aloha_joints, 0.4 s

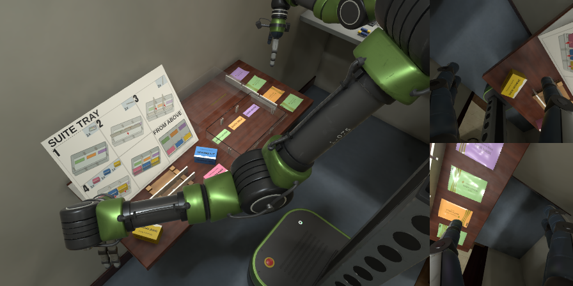R joints 16 35 47 26 -112 41, 602 -322 112, 2 0 -100, 59 -81 2, 126, tips 0 -75 146, 12 73 147, -12 73 147. L joints 54 23 66 40 -94 83, 443 594 111, 0 0 -100, 72 -70 0, 126, tips 0 75 145, 12 -74 147, -12 -74 147. Torso joints 817. Base. Camera 56 664 895, 40 -47 -79, -74 -67 2
[0.938, 0.401, 1.154, 0.694, -1.647, 1.453, 1.00, 0.000, 0.075, 0.145, 0.012, -0.074, 0.147, -0.012, -0.074, 0.147, 0.277, 0.604, 0.829, 0.446, -1.956, 0.720, 1.00, 0.000, -0.075, 0.146, 0.012, 0.073, 0.147, -0.012, 0.073, 0.147, 0.817, 0.000, 0.000, 0.000]

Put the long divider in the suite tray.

[0.938, 0.402, 1.153, 0.694, -1.647, 1.453, 1.00, 0.000, 0.075, 0.145, 0.012, -0.074, 0.147, -0.012, -0.074, 0.147, 0.124, 0.400, 1.172, 0.589, -1.837, 1.184, 0.78, 0.000, -0.056, 0.145, 0.012, 0.055, 0.146, -0.012, 0.055, 0.146, 0.817, 0.000, 0.000, 0.000]
